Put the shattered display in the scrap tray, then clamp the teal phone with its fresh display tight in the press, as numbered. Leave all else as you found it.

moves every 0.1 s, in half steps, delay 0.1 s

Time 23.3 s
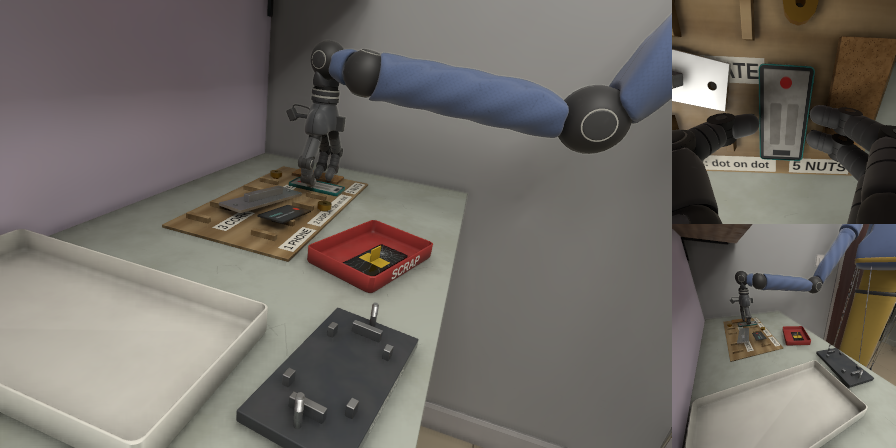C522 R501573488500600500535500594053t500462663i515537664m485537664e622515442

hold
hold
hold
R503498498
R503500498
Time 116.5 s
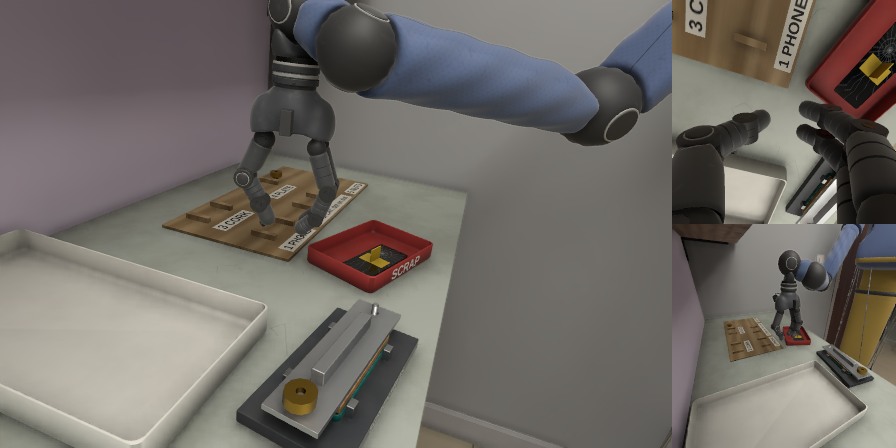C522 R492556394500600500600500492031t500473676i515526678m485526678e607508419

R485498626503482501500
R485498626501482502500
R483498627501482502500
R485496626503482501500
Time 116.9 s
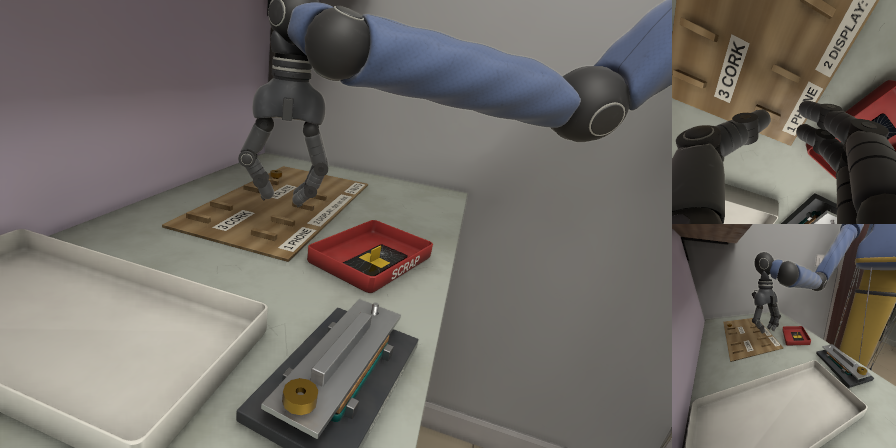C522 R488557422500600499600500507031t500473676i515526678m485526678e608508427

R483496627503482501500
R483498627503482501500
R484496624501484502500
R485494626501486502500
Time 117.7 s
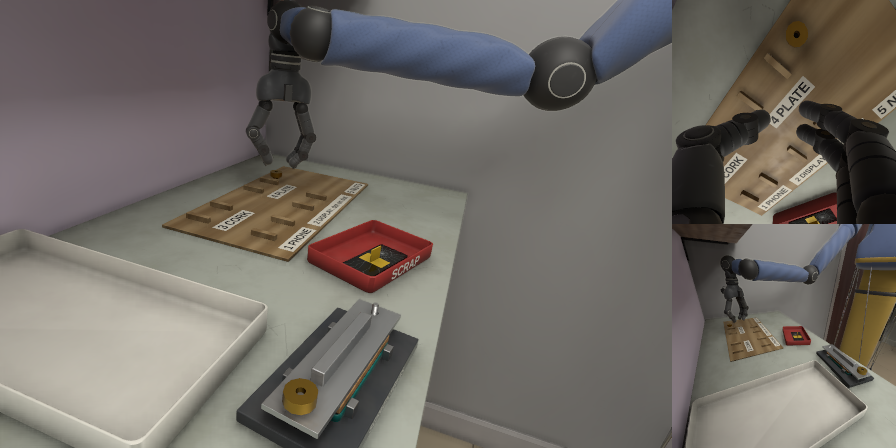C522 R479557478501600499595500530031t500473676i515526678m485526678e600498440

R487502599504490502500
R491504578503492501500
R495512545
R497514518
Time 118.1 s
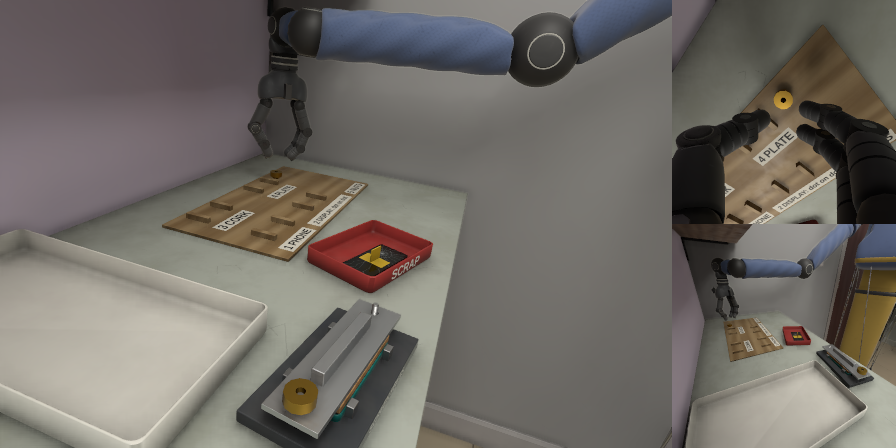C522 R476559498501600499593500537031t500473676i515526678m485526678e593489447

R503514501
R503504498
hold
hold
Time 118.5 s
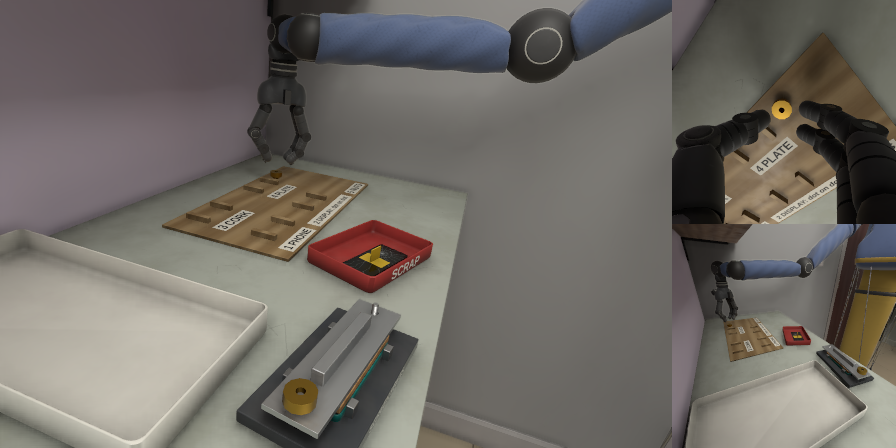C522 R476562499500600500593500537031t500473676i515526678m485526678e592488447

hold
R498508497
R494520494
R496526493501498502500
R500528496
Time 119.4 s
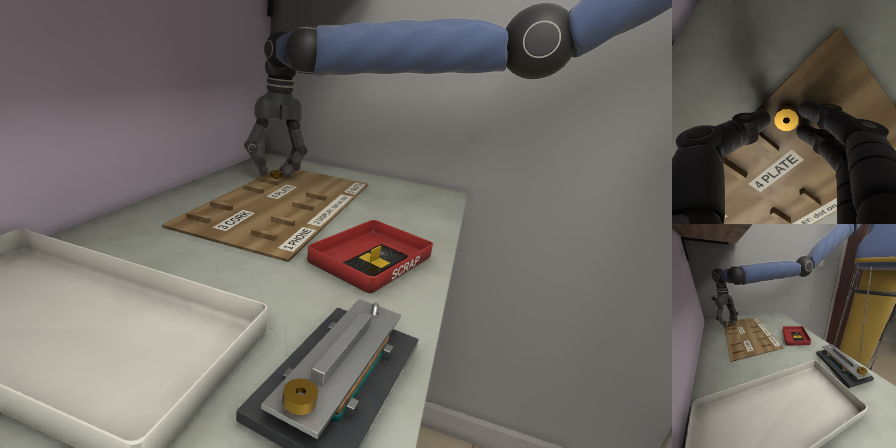C522 R474571499500600500593500538031t500473676i515526678m485526678e590486445

hold
hold
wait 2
R505494501
hold
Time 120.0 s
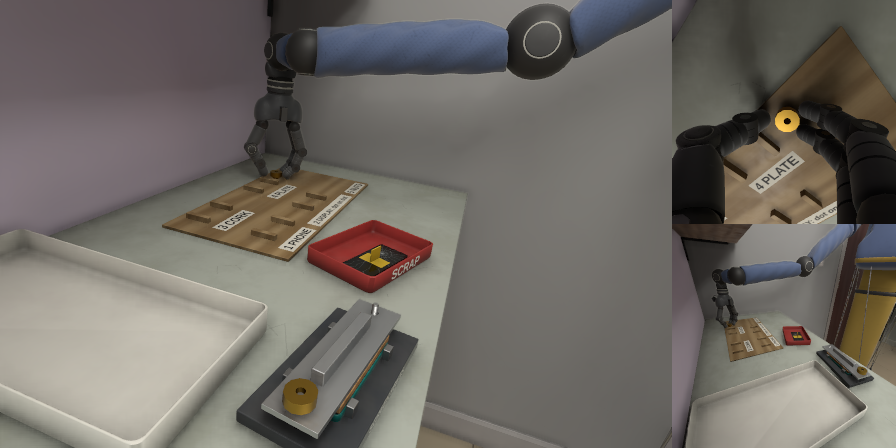C522 R474571499500600500593500538031t500473676i515526678m485526678e590486445

hold
hold
R503494498t500504500i500495500m500495500
hold
Rt500504500i500495500m500495500
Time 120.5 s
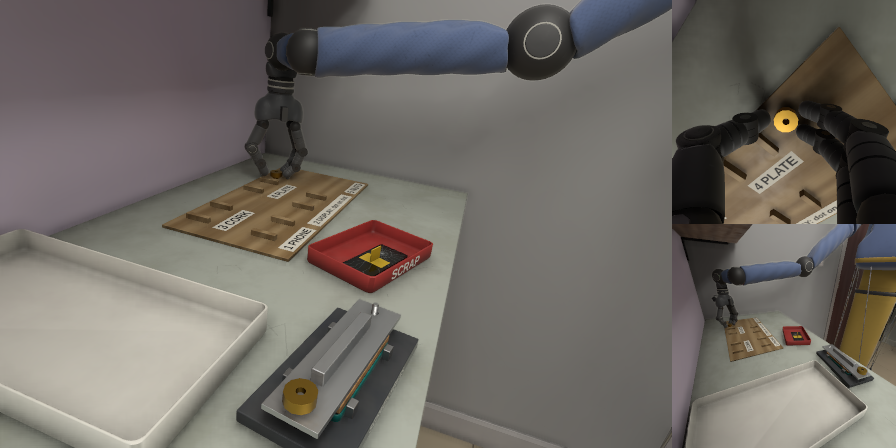C522 R475571499499600500593500538030t500473676i515526678m485526678e591487445

Rt500504500i500494500m500495500
Rt500504500i500495500m500495500
Rt500499500i500494500m500499500
Rt500502499i500498499m500498499
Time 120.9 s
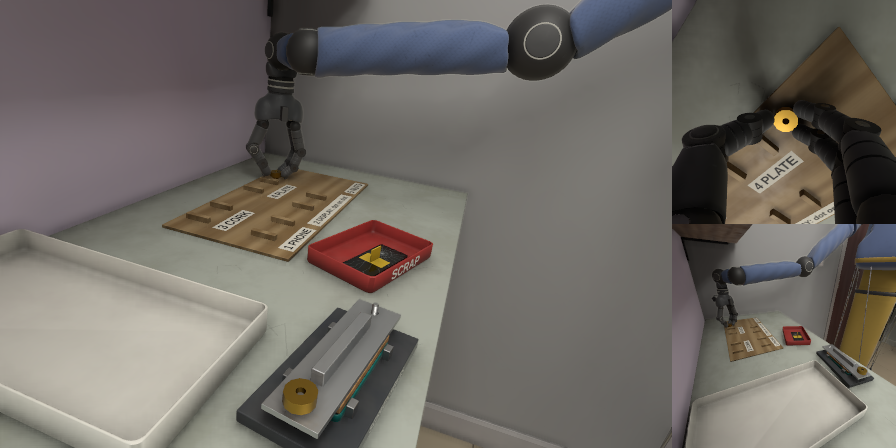C522 R475571499499600500593500538020t500477677i515520679m485520679e591487445

Rt500508497i500494497m500494497
Rt500514495i500492496m500490496
Rt500511496i500493497m500493497
Rm500493498
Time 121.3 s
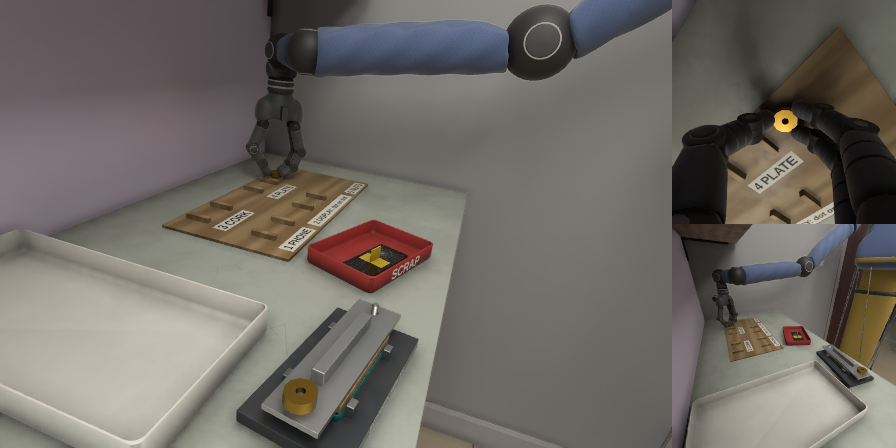C522 R475571499499600500593500538017t500478676i515518678m485519678e591487445

hold
Rt500510497i500493498m500492498
hold
Ri500492497m500491497
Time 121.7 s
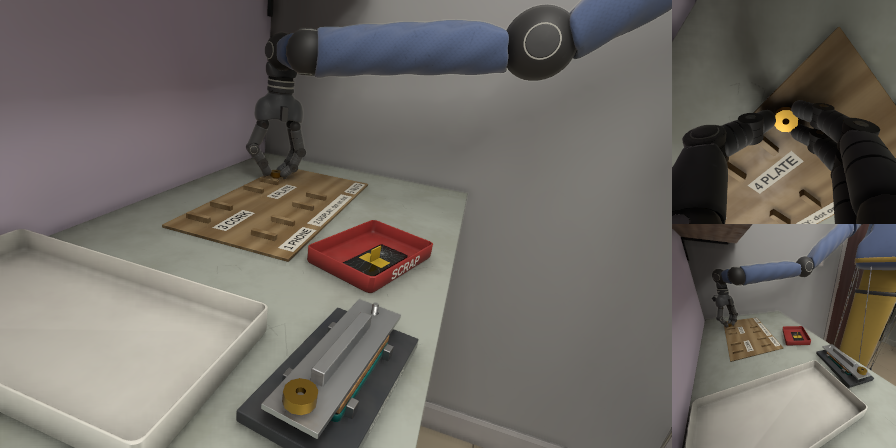C522 R475571499499600500593500538017t500479676i515518678m485519678e591487445

R504486500t500511496
R504472500i500491497
R506456491500494500500m500490497
R510440478500482500500
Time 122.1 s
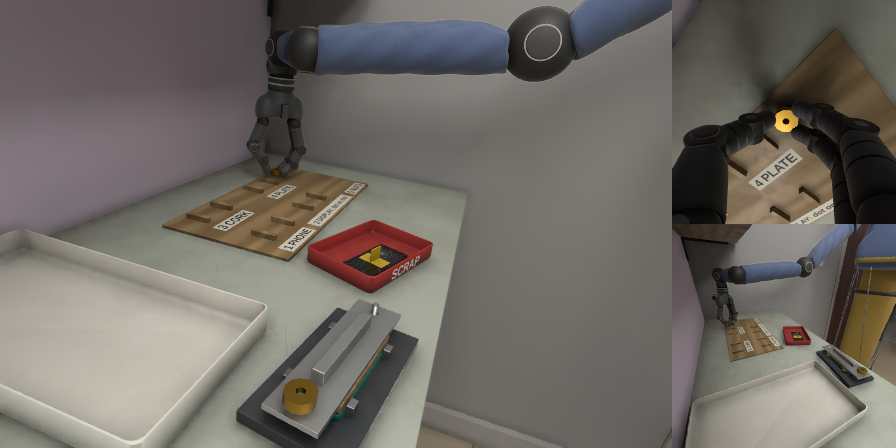C522 R475569499499600500593501538017t500479676i515518678m485519678e591487446

R519442451502468499500t500513495i500490496m500489496
R533458415502460499500
R540478389499454498500t500514495m500489496
R543490378499450498500i500490497
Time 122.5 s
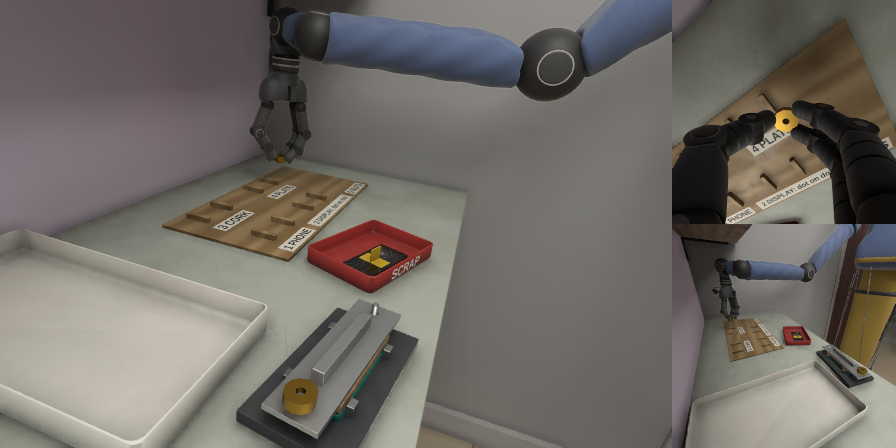C522 R478558488499600501583500556016t500479676i515518678m485519678e600497444

R544496375499444498500
R543498374499440498500
R544498375499436498500
R543498374499434498500
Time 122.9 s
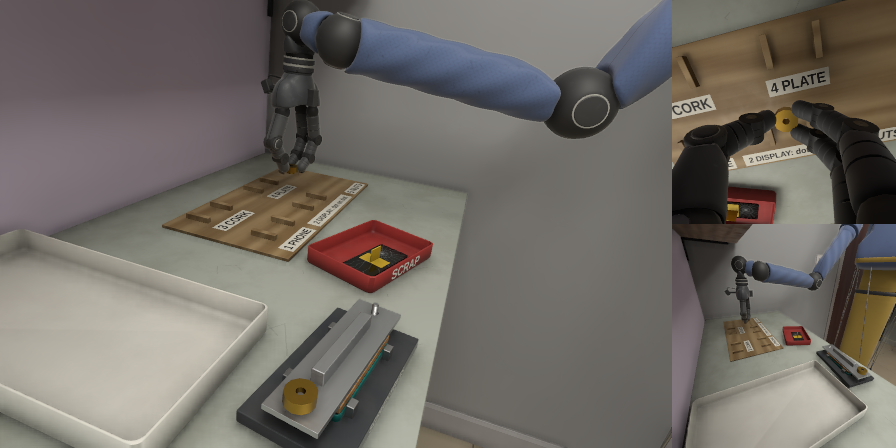C522 R487557462499600501554499584016t500479676i515518678m485519678e613510437

R544498373499432498500
R544496373499432498500
R544496375499432498500e536528436
R543496374499430498500
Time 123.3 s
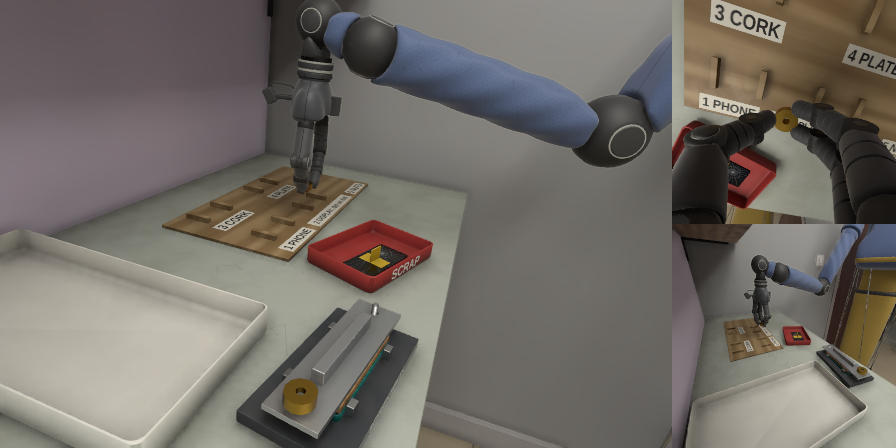C522 R497557435499600501507499600016t500479676i515518678m485519678e623519427

R543498374499430498500
R543496374499432498500
R543496374499434498500
R543496374499436498500
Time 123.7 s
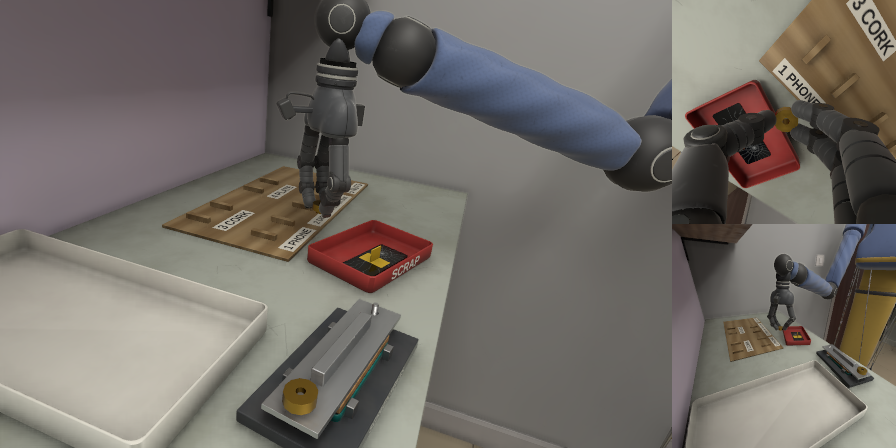C522 R506557408499600501456499590016t500479676i515518678m485519678e632524414

R543498374499440498500
R544498375499444498500
R542496376500448500500
R539494383498452501500
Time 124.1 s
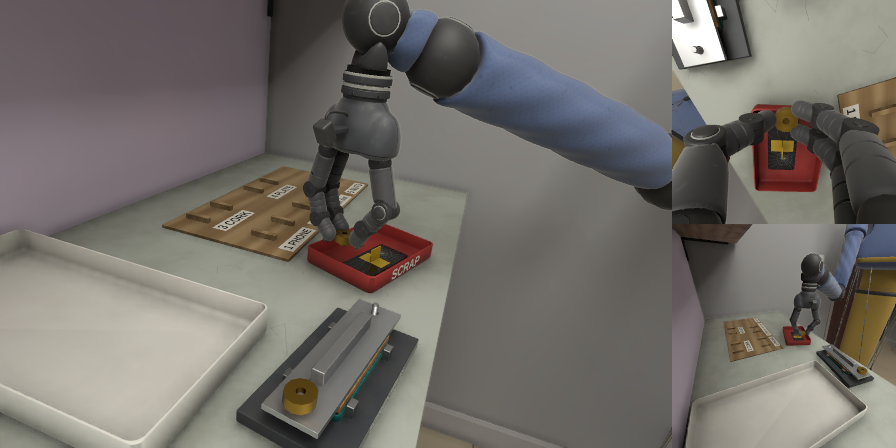C522 R515557381500600501421499561016t500479676i515518678m485519678e638527403

R537498396497458499500
R532500413499464498500
R522502435499474498500
R514504461
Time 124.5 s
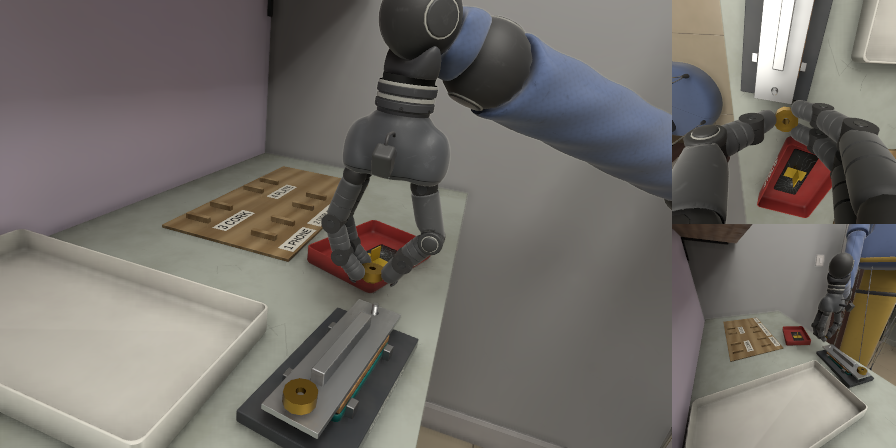C522 R523556358499600501405499532016t500479676i515518678m485519678e643528393

R509506480
R505504492
hold
R502498499
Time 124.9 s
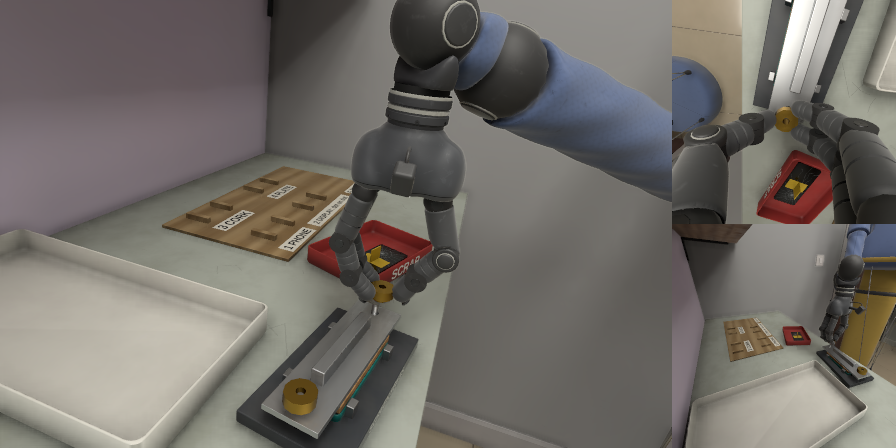C522 R525558353500600500404500528016t500479676i515518678m485519678e644528391

hold
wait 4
R499498498
hold
hold
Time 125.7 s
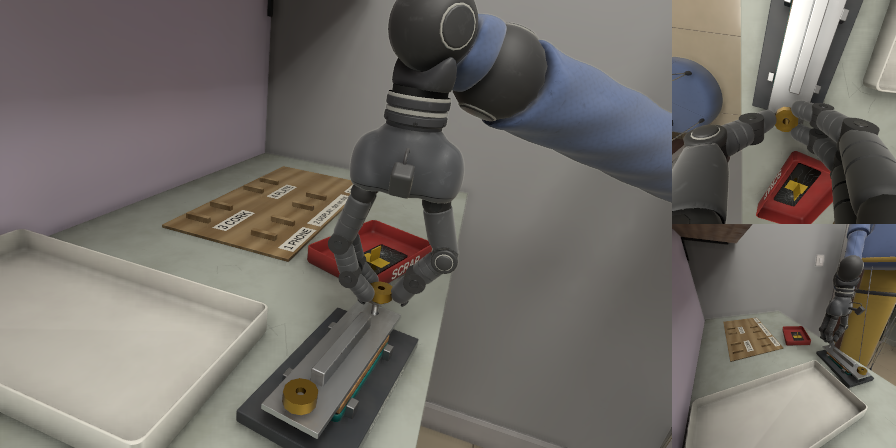C522 R524558353500600500404500528016t500479676i515518678m485519678e644528391

hold
R502498499
R499500498
R499504498
R501506497
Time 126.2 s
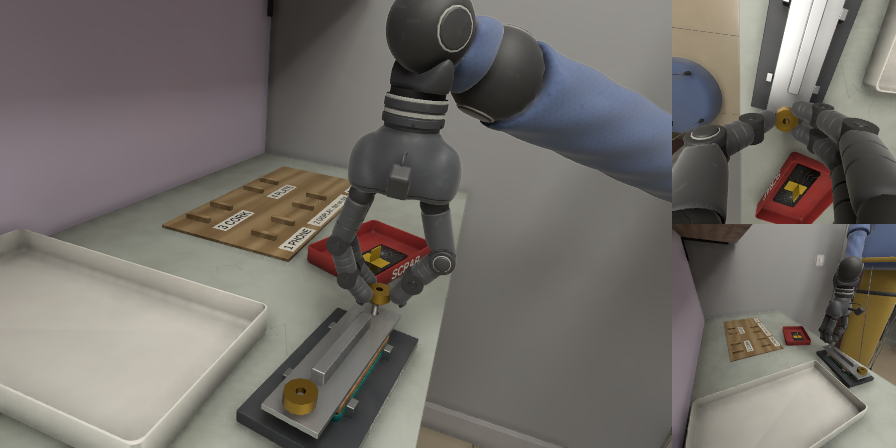C522 R524559353500600500404500528016t500479676i515518678m485519678e643527391

R502506499
R502506499
R502508499
R503508498
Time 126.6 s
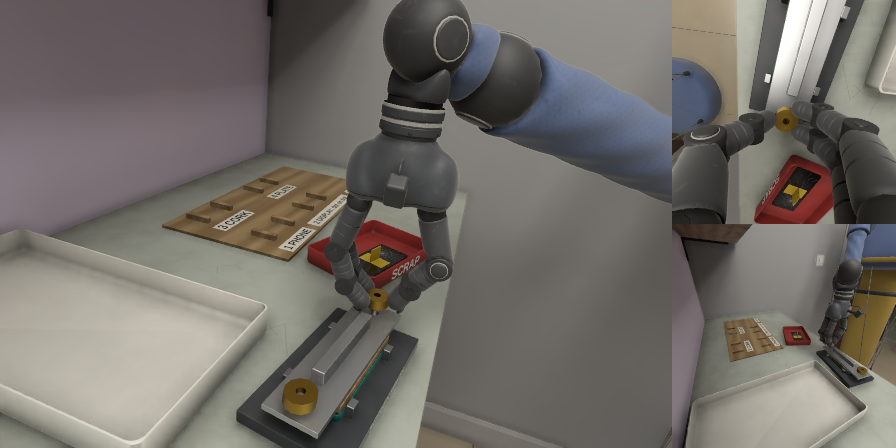C522 R524561353500600500404500528016t500479676i515518678m485519678e643528391

R503504498
hold
R502502499
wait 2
R502500499500522500500
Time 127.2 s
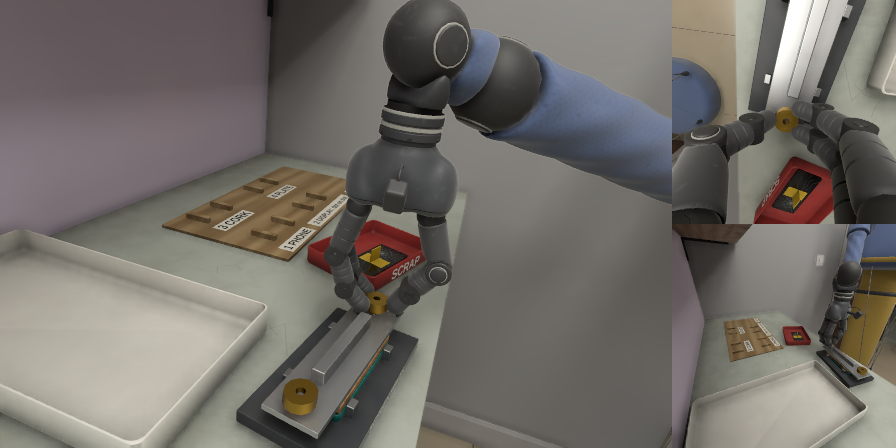C522 R524562353500600500404500528016t500480676i515518678m485519678e644528391

R502502499500546500500
R501502497500568500500e491500517
R501500497500584500500
R501502497500590500500
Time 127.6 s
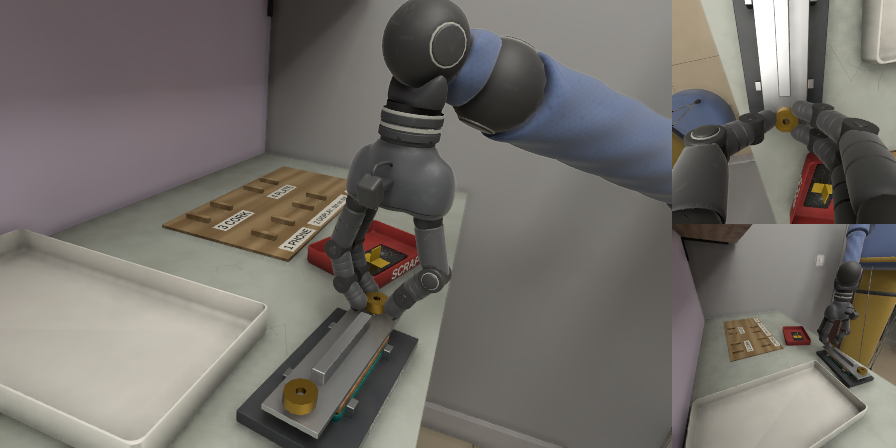C522 R523562353500600500421500562016t500480676i515518678m485519678e643528394

R499502498498588501500
R500500500498576501500
R502500499500560500500
R502502499500534500500
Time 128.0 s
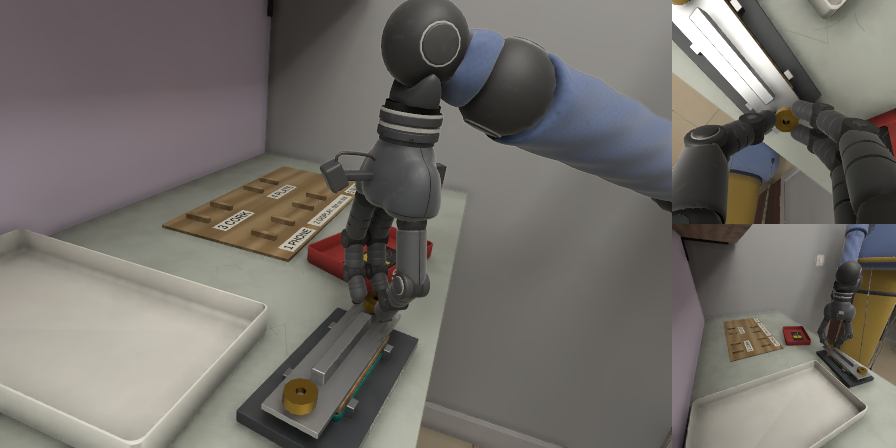C522 R523562353500600500470500595016t500479676i515518678m485519678e640527399

hold
hold
R502500499t500510496i500492497m500491497
R502498499t500503499i500497499m500497499
R502492499t500499500i500501500m500501500
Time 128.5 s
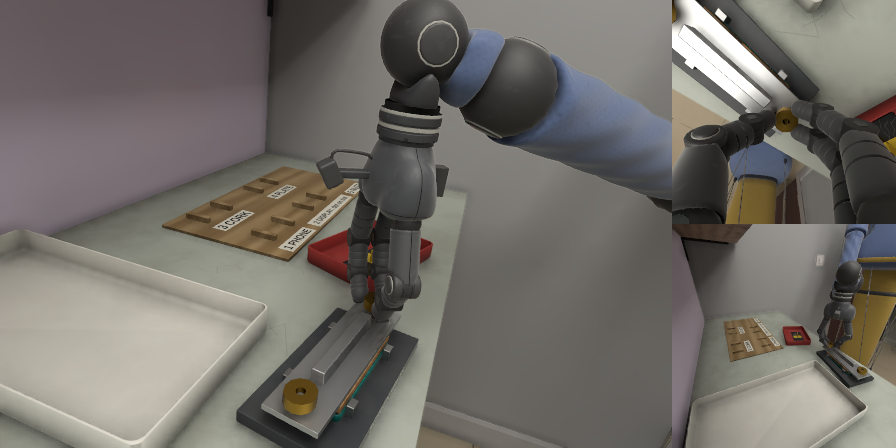C522 R523562353500600500479500598016t500479676i515518678m485519678e639527401

R502484499t500498500i500502500m500502500
R502476499t500497500i500503500m500503500
R503472498t500497500i500504500m500504500
R503482498i500505500
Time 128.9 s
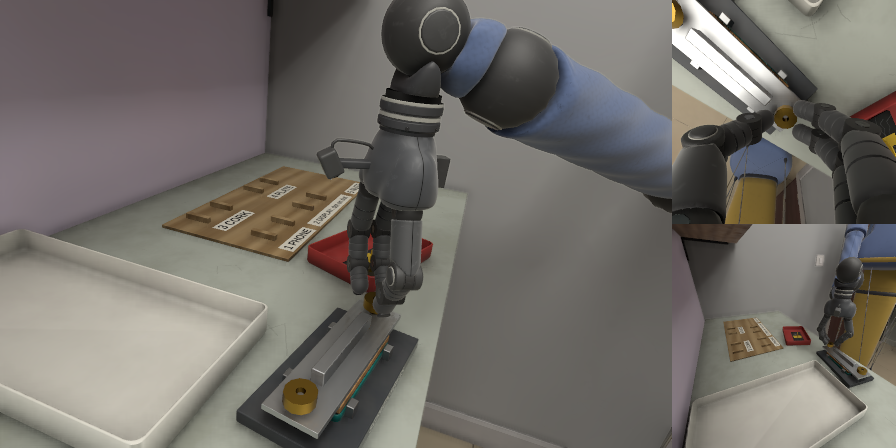C522 R523559353500600500479500598022t500476676i515520678m485522678e638527401

Ri500504500
R502496499t500499500
Rt500499500m500501500
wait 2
R503496498503476501500t500505500i500495500m500494500
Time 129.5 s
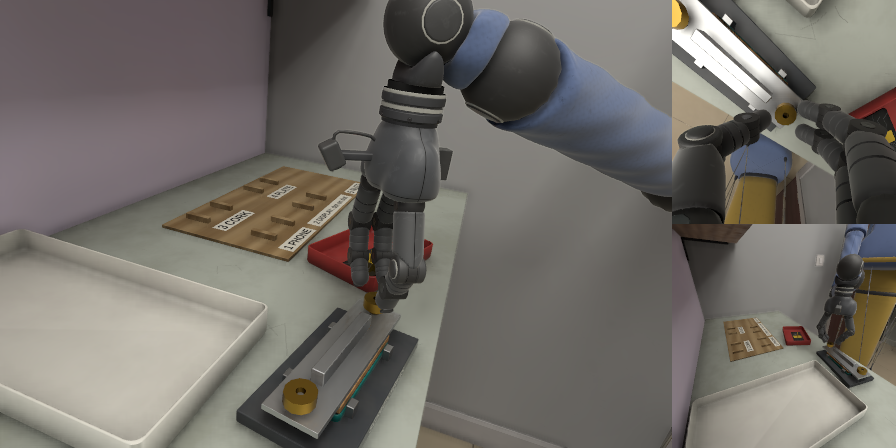C522 R523558353500600500479500598029t500474676i515525678m485525678e638527401

R505496497503446501500
R505496497500422500500t500505500i500495500
R506496499500406500500t500505500i500495500m500494500
R505498501502398499500t500505500i500495500m500494500e516500457
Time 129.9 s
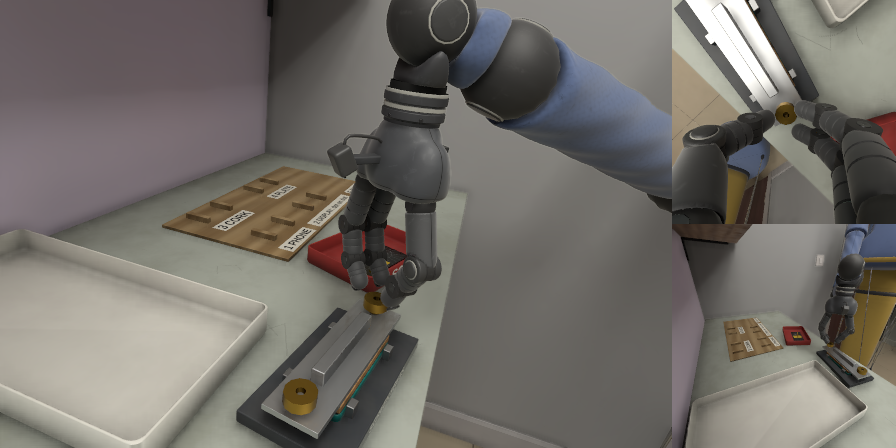C522 R523557352500600500446499584019t500478676i515521678m485520678e640527398

R505500501502398499500t500505500i500495500m500494500
R503498501500396500500t500505500i500494500m500494500
R502498503500398500500t500505500i500494500m500494500
R503496501502406499500t500505500i500494500m500494500
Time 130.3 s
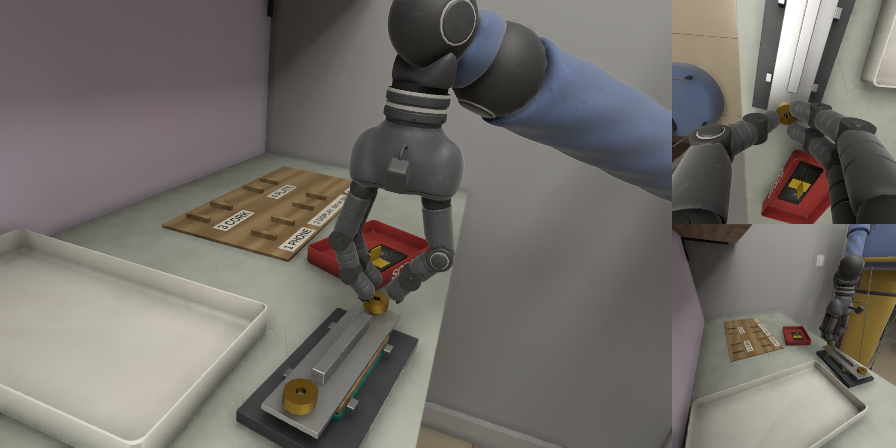C522 R524557353500600500403500523007t500484676i515515678m485513679e643527390

R503498501503414501500t500505500i500494499m500495499
R500496500503418501500t500505500e495498491
R501498502502418499500t500503499i500497499m500496499e494498501
R501496502500420500500t500507497i500494498m500493498e493498500
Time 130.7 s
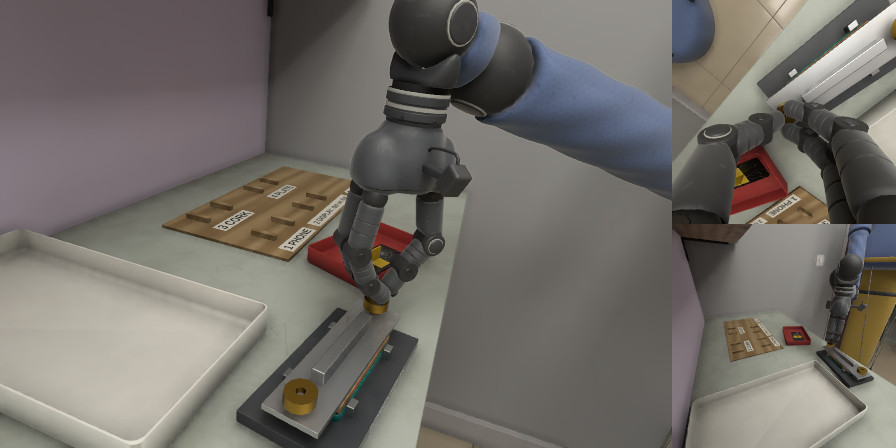C522 R524558354499600501410500456000t500490676i515508678m485508678e644527384

R501496502500418500500t500511494i500490496m500489496e495496499
R500498500502416499500t500512494i500490496m500490495e493498500
R499498498502418499500t500506497i500495498m500495498e492496502
R499498498500418500500t500500501i500501500m500500499e493498500
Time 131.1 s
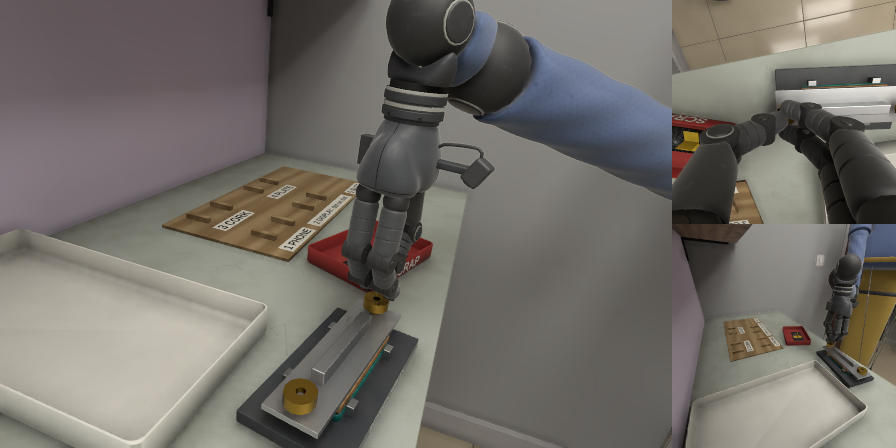C522 R524557354500600500452500412000t500493675i515504677m485504677e644526384

R499496498501418502500m500501500e495496499
R500496500501418502500e493498500
R499496498502418499500m500499500e492498502
R499498498502418499500i500499500e490498503
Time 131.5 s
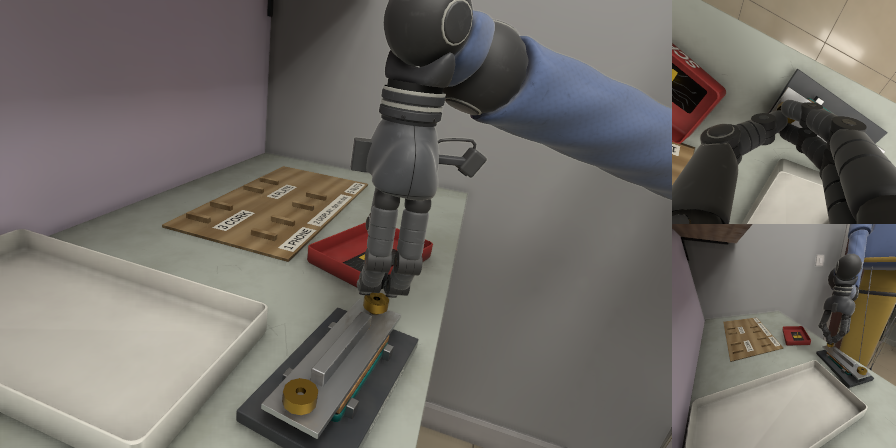C522 R523557354499600500512500401000t500492676i515506677m485506677e643526384

R501498497500416500500e493496497
R501498497500418500500e496496498
R501498497501426502500m500499500e494498501
R501496497501440502500e494498501
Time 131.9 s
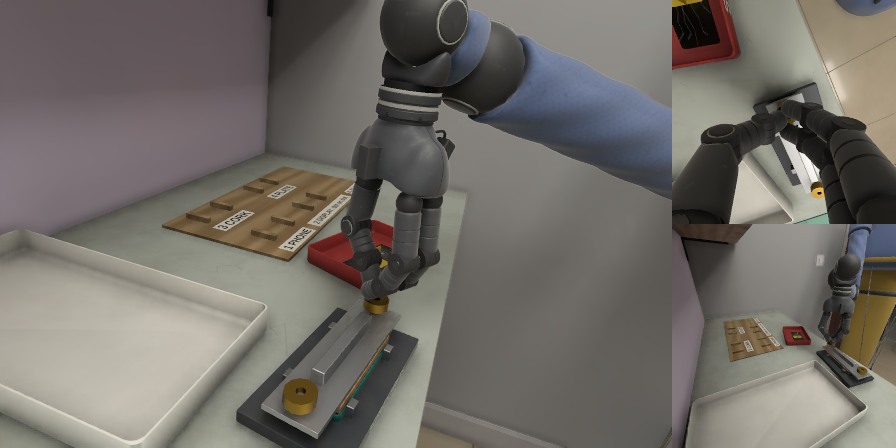C522 R522557354500600500567500426000t500492676i515506677m485506678e643526383

R502498496500464500500i500499500
R502498496500488500500
hold
R502496499
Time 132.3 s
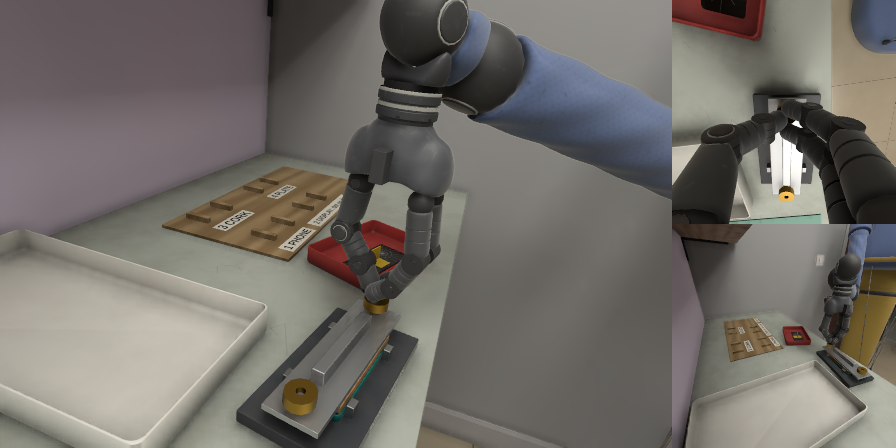C522 R522557354500600500586500449000t500492676i515506678m485506678e643526383

hold
hold
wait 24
R503504498
R503510498
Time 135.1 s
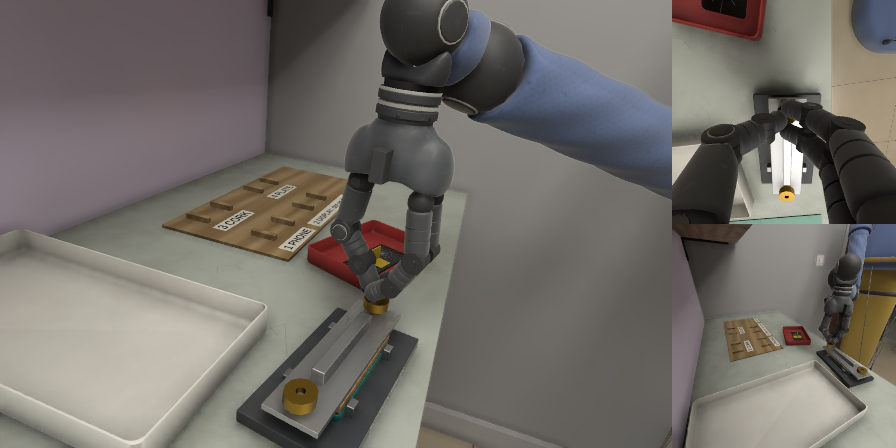C522 R522557354499600500586500448000t500492676i515506678m485506678e643526383

R503514498
R502516499500504500500t500501499i500498499
R502516499500524500500t500503499i500497499m500495499
R503516501500550500500
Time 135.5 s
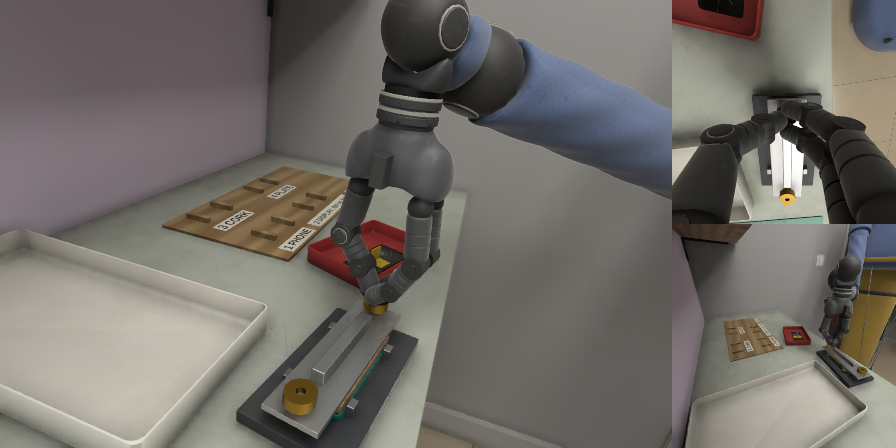C522 R522559354499600500584501445000t500492676i515506677m485506678e643526384

R503516501500576500500
R505516501499594498500t500503499m500498499
R505516501499600498500
R505516501500602500500
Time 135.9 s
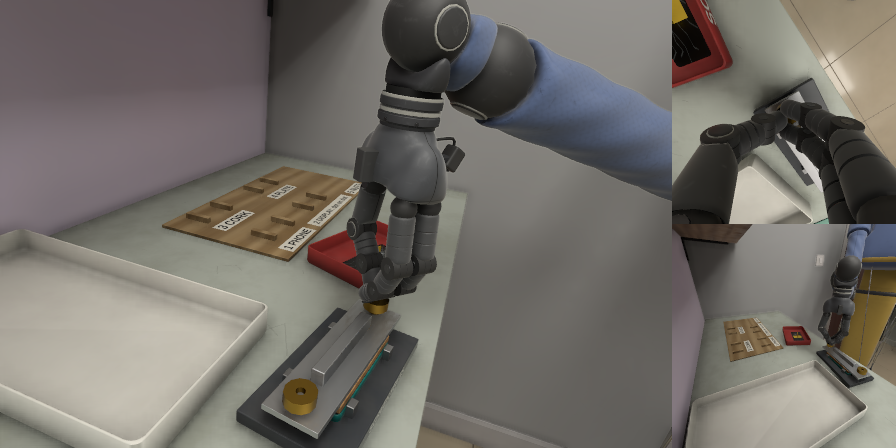C522 R523559354499600500540501408000t500492676i515505677m485505678e642527389

R506516499498602501500t500505498i500496498m500496498
R506516499498602501500t500503499i500498499m500497499
R508516498497602499500t500504499i500497499e490500537
R507516496497602499500t500505499m500497499e487498536
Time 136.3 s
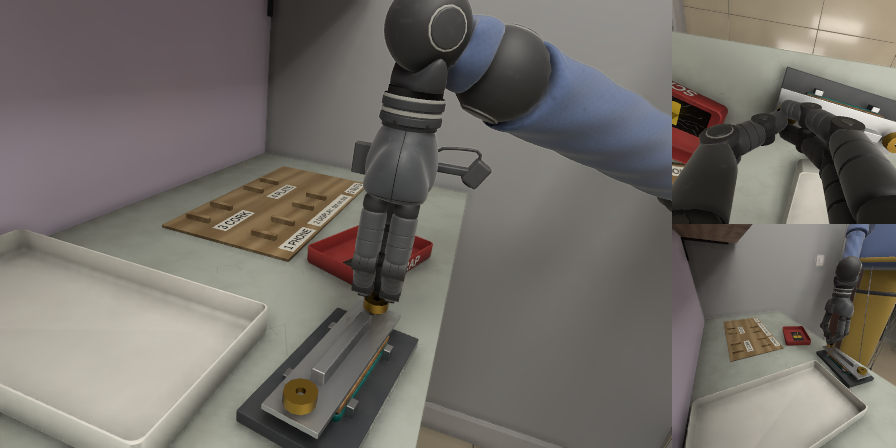C522 R523559354499600501466501406000t500493675i515505677m485505677e641527397

R507516496498602501500i500496499m500496499e487498529
R506516494500604500500t500506498i500495498m500495498
R504516495498602501500t500507497
R503516493498602501500t500504499i500497499m500496499
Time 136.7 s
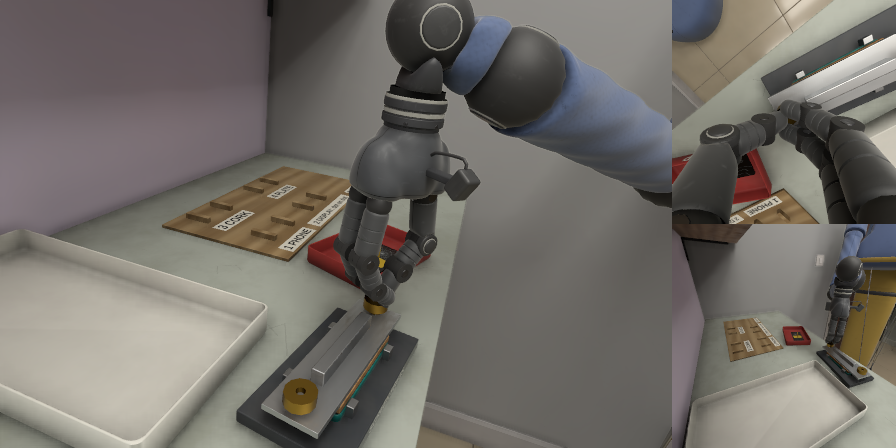C522 R524559354500600501411500455000t500493675i515505677m485504677e636526405

R503516493498602501500t500503499i500498499
R501514495498604501500m500498499
R501514495498602501500t500504499i500497499
R501514495500602500500t500505499m500497499
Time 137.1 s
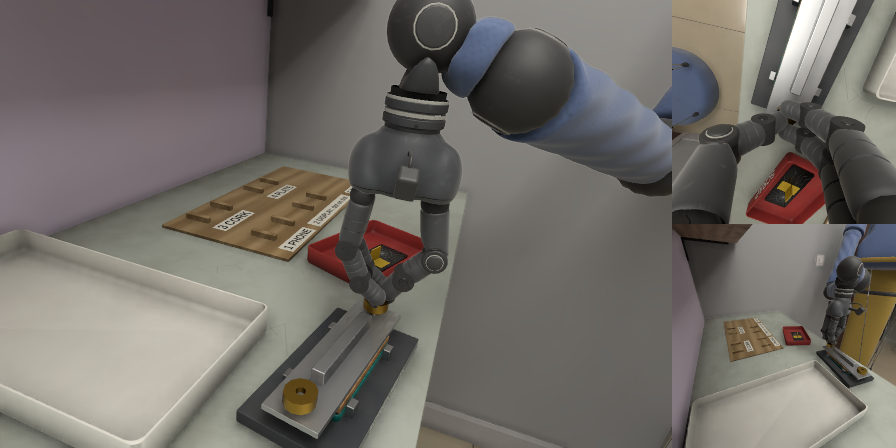C522 R524559353500600500404500529000t500493675i515505677m485504677e631524410

R500514496500602500500i500496499e469482519
R500514496501602502500t500506498i500495498m500496498e469482519
R498514497499600503500t500507497m500495498e473484514
R499514498498600501500i500494498m500494498e486492504
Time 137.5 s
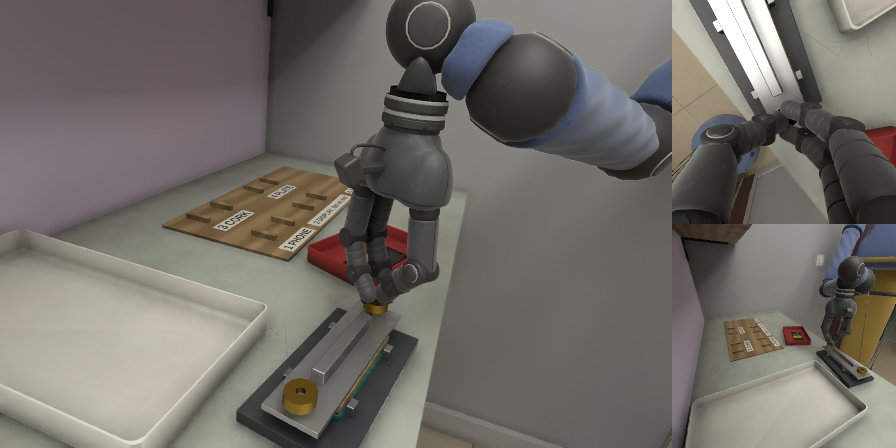C522 R524559352500600501450499586000t500494675i515505677m485505677e624520415

R497514499500598500500t500508497i500493498e497498495
R497514499500596500500i500493497m500493497e502502492
R500514500501598502500t500509496e505504492
R500514500501598502500t500510496i500492497m500492497e506504491
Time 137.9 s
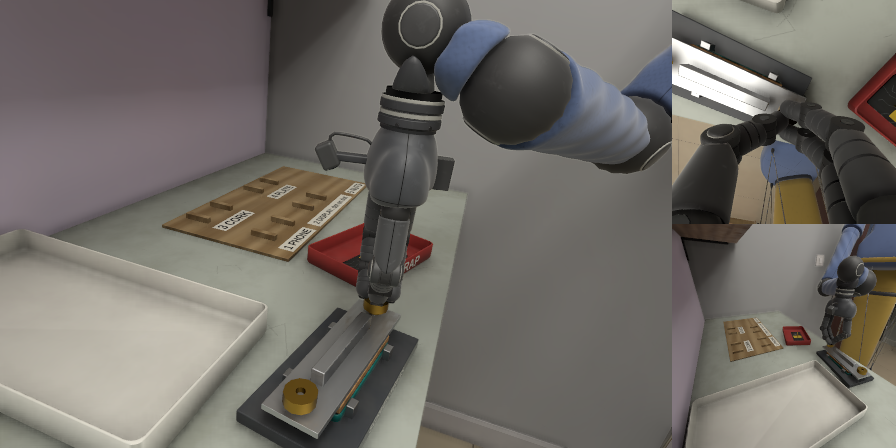C522 R523559352500600500520500598000t500494675i515505677m485504677e620518417

R501514502500598500500t500511495i500491496e506504491
R501514502498598501500m500491496e506504491
R502514503500598500500e506504494
R502514503500598500500e506504494
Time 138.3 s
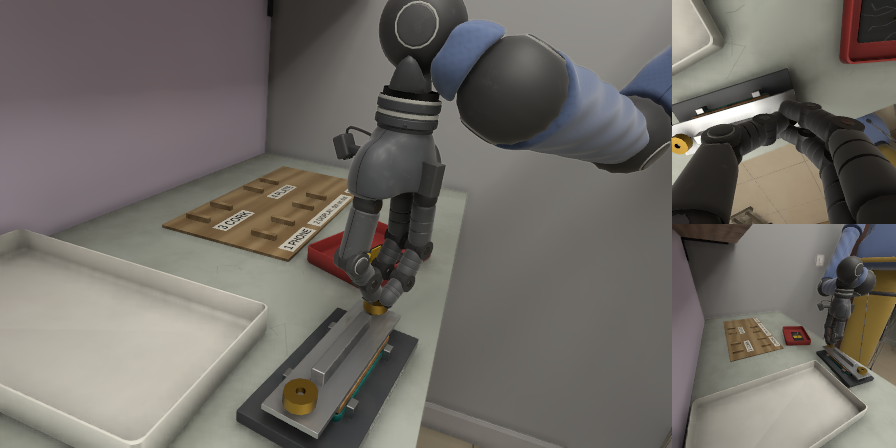C522 R522559352499600500580501560000t500494675i515504677m485504677e620517417

R504514502500590500500e508504493
R504514502500574500500e508504493
R505514501500552500500e506504491
R504514500502524499500e506504491
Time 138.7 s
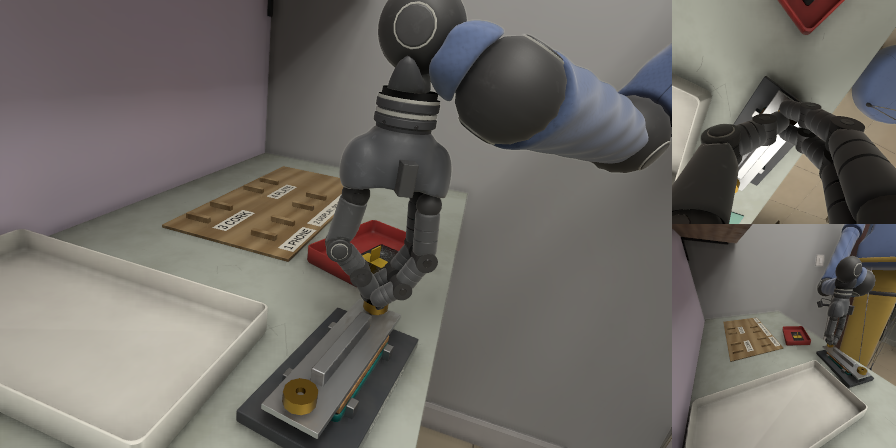C522 R522559353499600500600501505000t500495675i515504676m485504676e620517417

hold
hold
hold
R506502499e513508490
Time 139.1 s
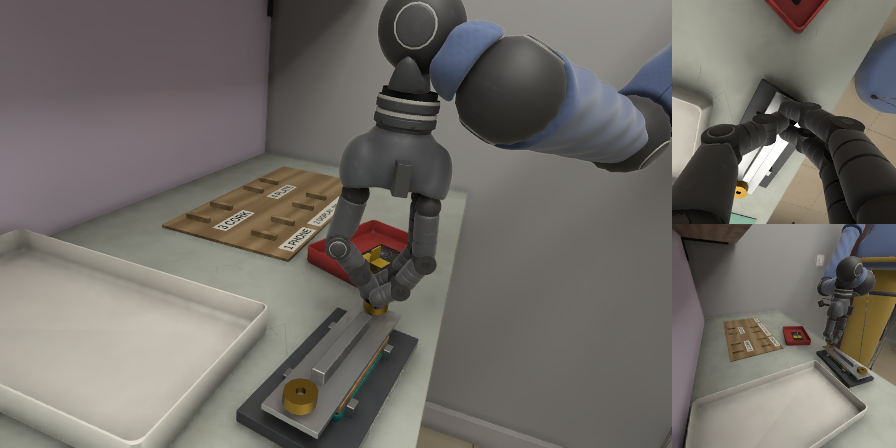C522 R522559353499600501600501499000t500495674i515504676m485504676e620517417

R506494499500498500500e518512487
R503490498500476500500e518512484
R503488498500448500500
R505490497500420500500
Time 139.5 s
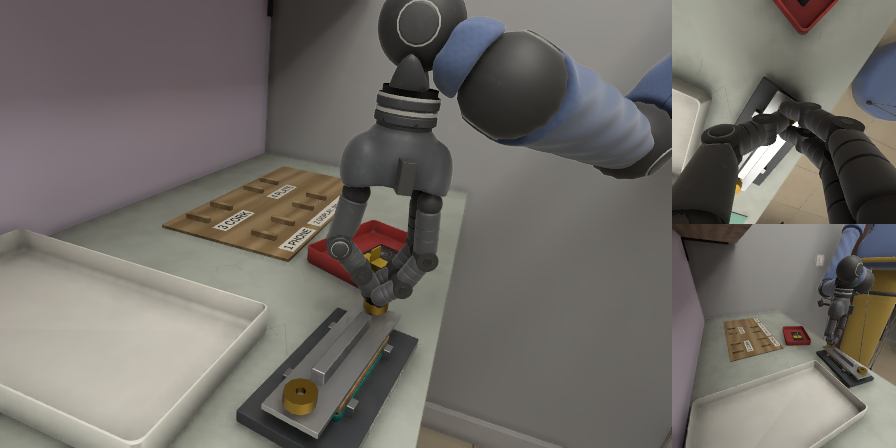C522 R522558353500600500599500512000t500494675i515504677m485504677e623519416

R506496494500404500500
R504498495503398501500
R504498495503396501500
R505498497500396500500t500508496i500493497m500493497
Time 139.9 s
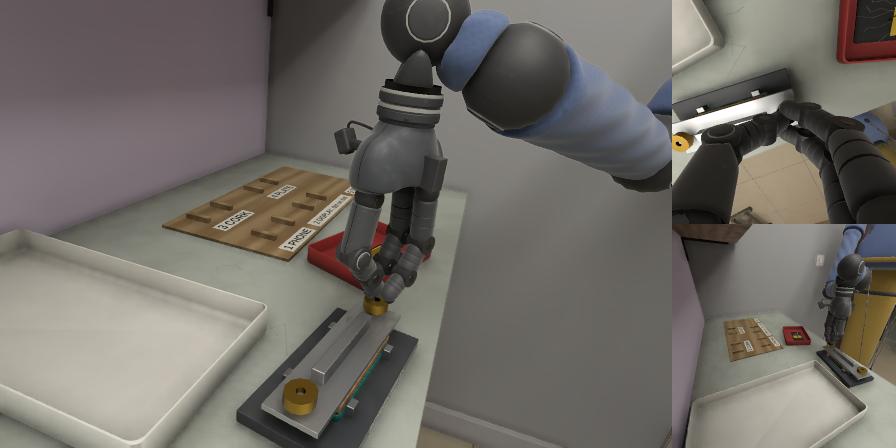C522 R523558352500600501567499574000t500495675i515504677m485504677e629522411

R505498497500396500500t500502499i500498499m500498499
R507498496501396502500t500499501i500501501m500501501
R506498499501396502500t500499500
R506498499500396500500
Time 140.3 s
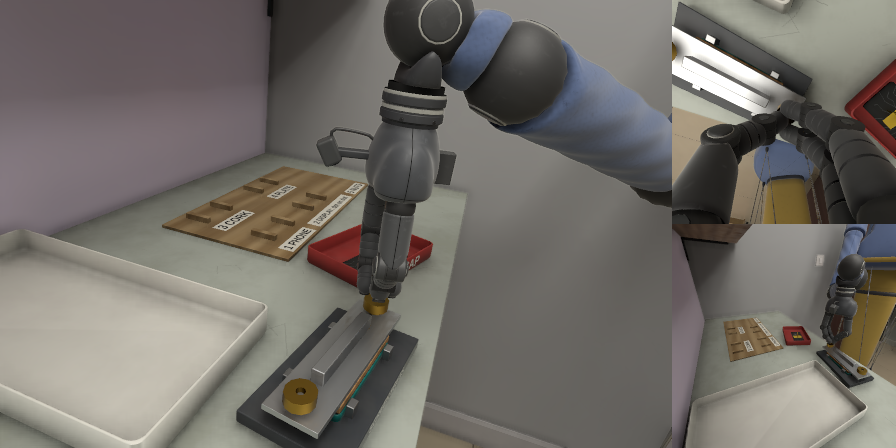C522 R523558352500600500494499600000t500493676i515505677m485505677e635526404

R505498501502396499500
R504496500501396502500
R504498502501396502500
R505498501502396499500
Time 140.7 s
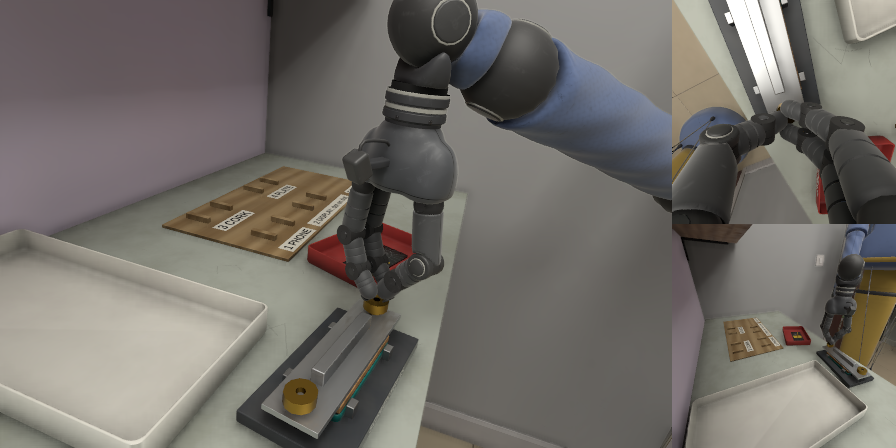C522 R524558353499600500425499566000t500493675i515505678m485506678e640527398

R504498502502396499500m500499500
R503498501500394500500t500501500
R503498501500398500500i500499499e505494457
R502498499502406499500
